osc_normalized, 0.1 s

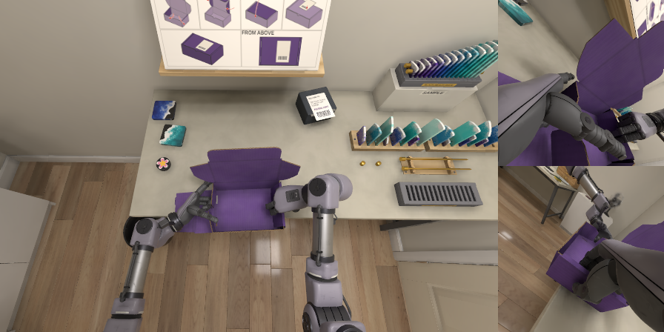R 354 -106 894, -1 11 -99, -10 99 11, 17, tips 15 34 123, 22 66 125, 5 65 124, -12 42 59, -27 39 53. L 376 100 907, -1 -100 -5, -98 0 18, 96, tips 46 22 116, 30 -141 100, 5 -150 105, -11 -40 66, -27 -37 59. Base. Head 0 69. Camera 216 0 1661, 36 0 -93, 0 -100 0

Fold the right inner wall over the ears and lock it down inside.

[0.000, -0.003, -0.004, 0.000, 0.000, 0.000, 1.00, 0.000, 0.017, -0.005, 0.000, -0.009, 0.001, 0.000, -0.015, 0.002, 0.000, 0.000, 0.000, 0.000, 0.006, -0.004, 0.000, 0.000, 0.000, 0.000, 0.000, 0.000, -1.00, 0.000, 0.000, 0.000, 0.000, 0.000, 0.000, 0.000, 0.000, 0.000, 0.000, 0.000, 0.000, 0.000, 0.000, 0.000, 0.000, 0.000, 0.000, 0.000, 0.000]
